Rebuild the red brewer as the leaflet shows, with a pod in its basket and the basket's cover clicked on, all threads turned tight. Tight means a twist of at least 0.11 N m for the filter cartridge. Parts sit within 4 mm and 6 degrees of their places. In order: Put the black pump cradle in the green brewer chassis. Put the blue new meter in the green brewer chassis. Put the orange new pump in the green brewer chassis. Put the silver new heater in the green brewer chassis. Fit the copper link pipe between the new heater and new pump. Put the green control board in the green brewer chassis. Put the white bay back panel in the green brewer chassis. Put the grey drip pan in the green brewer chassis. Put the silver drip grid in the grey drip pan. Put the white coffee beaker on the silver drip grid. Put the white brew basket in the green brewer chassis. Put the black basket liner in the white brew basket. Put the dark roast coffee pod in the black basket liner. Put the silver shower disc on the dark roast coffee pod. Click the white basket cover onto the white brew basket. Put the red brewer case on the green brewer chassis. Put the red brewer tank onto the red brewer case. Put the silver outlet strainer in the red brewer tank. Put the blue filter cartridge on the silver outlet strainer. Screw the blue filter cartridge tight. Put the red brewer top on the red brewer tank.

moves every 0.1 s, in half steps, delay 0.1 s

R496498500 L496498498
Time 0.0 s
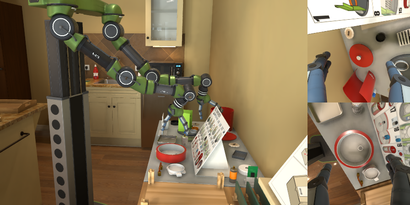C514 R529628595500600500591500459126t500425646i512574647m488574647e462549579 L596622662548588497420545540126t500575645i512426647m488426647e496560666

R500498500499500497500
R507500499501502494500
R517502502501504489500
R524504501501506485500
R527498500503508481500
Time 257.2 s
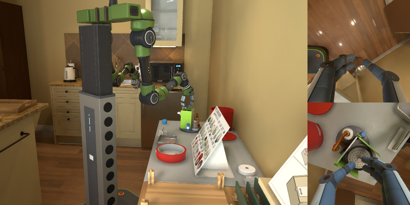C514 R564620722498600499408498460014t500484645i512515646m488515647e493593657 L460612865511599512572484568018t500518646i512484646m488483646e417585765

R502382425502532501500 L439496382487536512500
R501394409502540501500 L439498382488536514500
R501418397502544501500 L442498385490534515500
R501444391500546500500 L449498393491532513500
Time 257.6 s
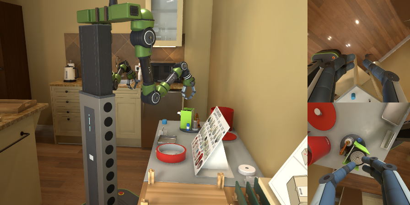C514 R564601710498600501403498478014t500484645i512515646m488515646e495592657 L449611846506600505585493553018t500518646i512484646m488483646e413589754

R502472386500548500500 L458500416493524510500
R502488386501550498500 L470500440494518508500
R502498386501550498500 L482500464
R502500386501550498500
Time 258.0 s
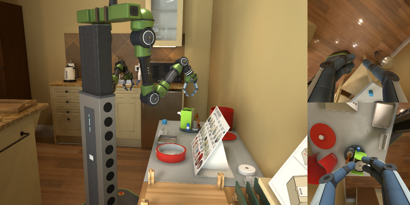C514 R565596694499600502400499501014t500484645i512515646m488515646e493593653 L443611834501600502591499542018t500518646i512484646m488483646e411591748

R502500386501548498500
R501500388501548498500
R502500389501548498500
R501500388501548498500
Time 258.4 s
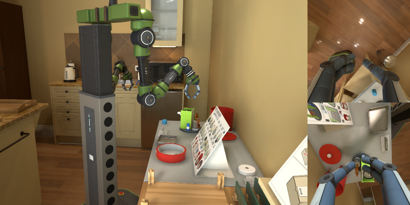C514 R565596676500600504404499529014t500484645i512515646m488515646e487594648 L442611832499600500592500540018t500518646i512484646m488483646e411591747

R502500386499548497500
R501500388499550497500
R501498388499548497500
R501498388499548497500
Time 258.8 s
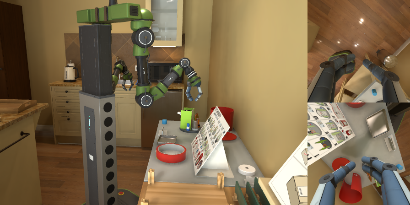C514 R566596657503600505416500554014t500484645i512515646m488515646e484594646 L442611832499600500592500540018t500518646i512484646m488483646e411591747

R501500388499548497500
R501500388499548497500
R501500388499548497500
R501500388499548497500
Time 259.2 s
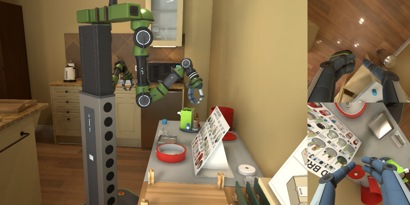C514 R566596639505600504434500575014t500484645i512515646m488515646e484594646 L442611832499600500592500540018t500518646i512484646m488483646e411591747

R502500389499550497500
R502500389499550497500
R502500389496548498500
R501498388496548498500
